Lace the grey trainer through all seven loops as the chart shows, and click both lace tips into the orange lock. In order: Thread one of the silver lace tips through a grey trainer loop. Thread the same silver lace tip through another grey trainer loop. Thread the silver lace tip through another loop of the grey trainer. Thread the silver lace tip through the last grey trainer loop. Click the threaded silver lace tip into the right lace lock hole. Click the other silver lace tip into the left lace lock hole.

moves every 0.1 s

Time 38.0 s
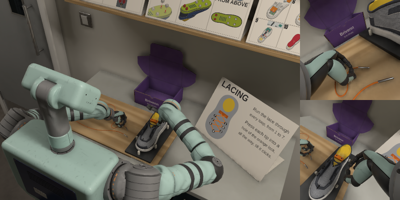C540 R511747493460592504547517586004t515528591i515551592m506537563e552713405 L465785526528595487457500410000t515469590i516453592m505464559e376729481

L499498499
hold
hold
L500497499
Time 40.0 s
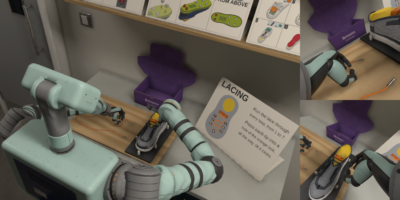C540 R511747493460592504547517586004t515528591i515551592m506537563e552713405 L463778526530594484452500412003t515472590i515449592m505463562e371725483

hold
hold
hold
hold
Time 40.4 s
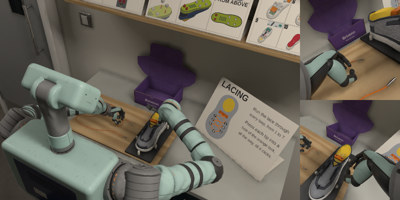C540 R511747493460592504547517586004t515528591i515551592m506537563e552713405 L463778526530594484452500412003t515472590i515449592m505463562e371725483

R499498500 L501499499500502500500
R494498507499500501500 L507500501500508500500
R489497515 L513502504500514499500
R488497517499500501500 L514502505500515499500
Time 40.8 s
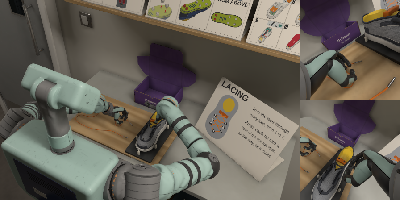C540 R508747498459591503547519586004t515528591i515551592m506537563e549713409 L466779527527594479440500420003t515472590i515449592m505463562e375723485

R489497515 L511501505500513500500
R490496513500500501500 L510501503500511500500
R489496513 L511501502500511500500
R484495520499500501500 L513502503501512500500
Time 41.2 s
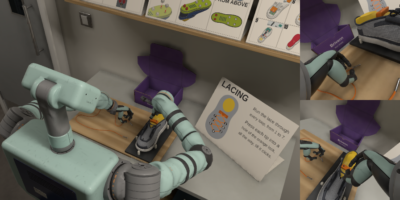C540 R504746504458591502547520586004t515528591i515551592m506537563e544711416 L471780529524594475428500431003t515472590i515449592m505463562e382720488

R481495526499500502500 L513505503501511500500
R480495528499501502500 L508507502500507500500
R481495527499501501500 L503507500
R483495521 L499506499
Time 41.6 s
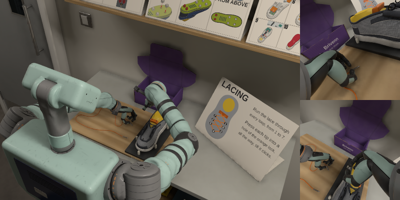C540 R494745517455589499546524585004t515528591i515551592m506537563e533707427 L474784531521594472421500439003t515472590i515449592m505463562e389722488

R488496514500500500500 L498504498
R494497507 L500501498
hold
Lt499500501
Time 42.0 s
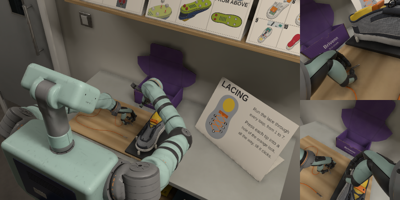C540 R492744520455589498546525585004t515528591i515551592m506537563e527705431 L474785531521594473421500439003t515472590i515449591m505463562e390722488

L500500498
Li500501501
Lt500496500i501505500
hold
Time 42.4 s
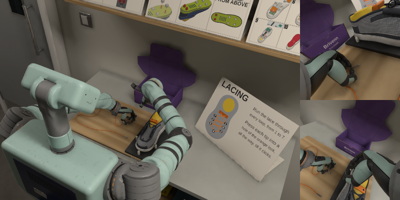C540 R492744520455589499546524585004t515528591i515551592m506537563e528706431 L474785531521594473421500439001t515471590i516451592m505463562e390722488

Li501505500
Lt499497500i500505500
Li500505500
Lt499497501
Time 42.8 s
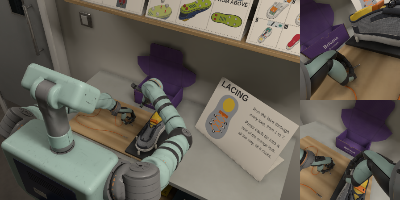C540 R492744520455589499546524585004t515528591i515551592m506537563e528706431 L474785531521594473421500439000t515468590i516455592m505463562e390722488

Lt500501500i500501500
Lt500497499i500503498m500500499
Lt500496498i501504497m500500497
hold
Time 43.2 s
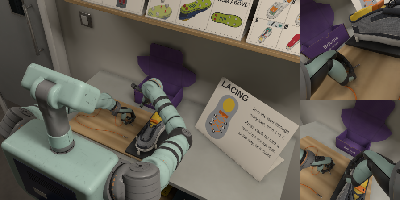C540 R492744520455589499546524585004t515528591i515551592m506537563e528706431 L474785531521594473421500439000t515468590i516456592m505463561e390722488

L500498498i501505497m500500497
L500495498t500495498m500500497e499496503
L500491498
L500489498t500497498i501504498m500500497
